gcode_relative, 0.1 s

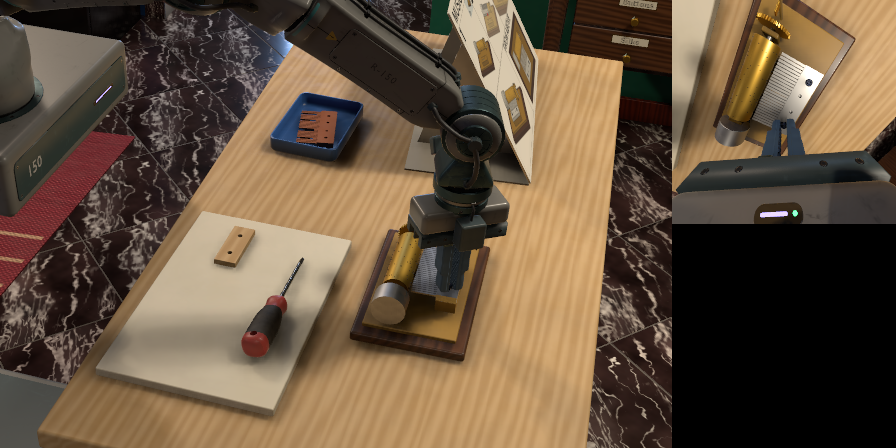R 708 -27 61, -1 0 -100, 84 55 -1, 8. Base. Camera 824 -1094 898, -20 79 -58, 96 27 4

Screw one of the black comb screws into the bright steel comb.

G91 G1 X0.1 Y0.0 Z0.0 A0.0 B0.3 C-12.8 S5.0
